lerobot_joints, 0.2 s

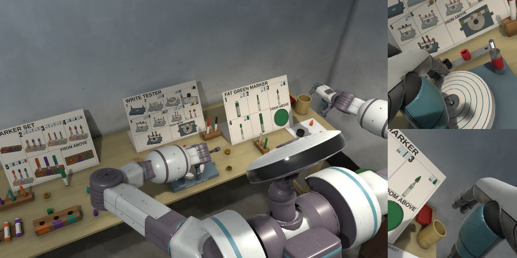R joints 97 96 -80 105 38 -32 46, 682 -720 252, 37 -30 -88, 91 -10 41, 119, tips 22 -13 152, 33 127 154, 9 129 154. L joints 107 30 -103 108 36 -77 102, 728 1 55, 5 -5 -100, -98 -18 -5, 119, tips 21 19 148, 30 -138 150, 6 -135 152. Torso joints 457. Base. Camera -268 465 1309, 66 -32 -67, -43 -90 1
{"right_j1.pos": 96.8, "right_j2.pos": 96.1, "right_j3.pos": -79.9, "right_j4.pos": 104.5, "right_j5.pos": 37.6, "right_j6.pos": -32.4, "right_j7.pos": 45.5, "right_grip.pos": 100, "right_thumb_x.pos": 21.5, "right_thumb_y.pos": -12.8, "right_thumb_z.pos": 152.1, "right_index_x.pos": 33.1, "right_index_y.pos": 127.1, "right_index_z.pos": 154.3, "right_middle_x.pos": 8.8, "right_middle_y.pos": 129.3, "right_middle_z.pos": 154.5, "left_j1.pos": 106.8, "left_j2.pos": 30.4, "left_j3.pos": -103.3, "left_j4.pos": 108.1, "left_j5.pos": 36.2, "left_j6.pos": -77.1, "left_j7.pos": 101.8, "left_grip.pos": 100, "left_thumb_x.pos": 21.2, "left_thumb_y.pos": 19.3, "left_thumb_z.pos": 147.9, "left_index_x.pos": 29.8, "left_index_y.pos": -138.2, "left_index_z.pos": 149.6, "left_middle_x.pos": 5.7, "left_middle_y.pos": -134.9, "left_middle_z.pos": 151.7, "t1.pos": 457.3, "forward.pos": 0.0, "left.pos": 0.0, "turn_left.pos": 0.0}

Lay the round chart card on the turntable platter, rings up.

{"right_j1.pos": 95.4, "right_j2.pos": 94.3, "right_j3.pos": -79.0, "right_j4.pos": 101.8, "right_j5.pos": 45.5, "right_j6.pos": -33.5, "right_j7.pos": 39.9, "right_grip.pos": 88, "right_thumb_x.pos": 21.5, "right_thumb_y.pos": -3.7, "right_thumb_z.pos": 153.1, "right_index_x.pos": 34.1, "right_index_y.pos": 115.9, "right_index_z.pos": 154.8, "right_middle_x.pos": 8.8, "right_middle_y.pos": 120.2, "right_middle_z.pos": 154.5, "left_j1.pos": 106.6, "left_j2.pos": 30.4, "left_j3.pos": -103.4, "left_j4.pos": 107.9, "left_j5.pos": 36.0, "left_j6.pos": -77.0, "left_j7.pos": 101.8, "left_grip.pos": 100, "left_thumb_x.pos": 21.2, "left_thumb_y.pos": 19.8, "left_thumb_z.pos": 146.8, "left_index_x.pos": 29.9, "left_index_y.pos": -138.7, "left_index_z.pos": 148.5, "left_middle_x.pos": 5.7, "left_middle_y.pos": -135.8, "left_middle_z.pos": 151.8, "t1.pos": 457.2, "forward.pos": 0.2, "left.pos": 0.0, "turn_left.pos": 0.0}
